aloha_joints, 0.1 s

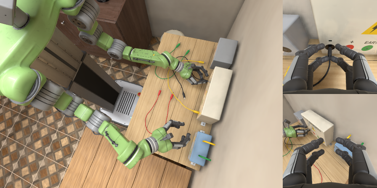R joints 13 3 59 70 82 -114 88, 640 -146 1112, 58 58 -57, 71 -71 0, 31, tips 18 -24 147, 18 24 146, -18 24 146, -18 -24 146. L joints -1 -19 51 69 12 -47 103, 669 187 916, 87 -1 -49, -1 -100 0, 26, tips 18 21 147, 18 -21 146, -18 -9 142, -18 9 142. Torso joints 712. Base. Camera 629 -198 1847, -28 20 -94, 92 34 -20
[-0.020, -0.339, 0.892, 1.213, 0.203, -0.818, 1.798, 0.21, 0.018, 0.021, 0.147, 0.018, -0.021, 0.146, -0.018, -0.009, 0.142, -0.018, 0.009, 0.142, 0.223, 0.047, 1.028, 1.223, 1.423, -1.991, 1.541, 0.25, 0.018, -0.024, 0.147, 0.018, 0.024, 0.146, -0.018, 0.024, 0.146, -0.018, -0.024, 0.146, 0.712, 0.000, 0.000, 0.000]

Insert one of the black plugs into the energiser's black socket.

[-0.020, -0.303, 0.884, 1.184, 0.200, -0.812, 1.798, 0.21, 0.018, 0.021, 0.147, 0.018, -0.021, 0.146, -0.018, 0.007, 0.133, -0.018, -0.007, 0.133, 0.222, 0.053, 1.023, 1.218, 1.420, -1.988, 1.538, 0.25, 0.018, -0.024, 0.147, 0.018, 0.024, 0.146, -0.018, 0.024, 0.146, -0.018, -0.024, 0.146, 0.712, 0.000, 0.000, 0.000]
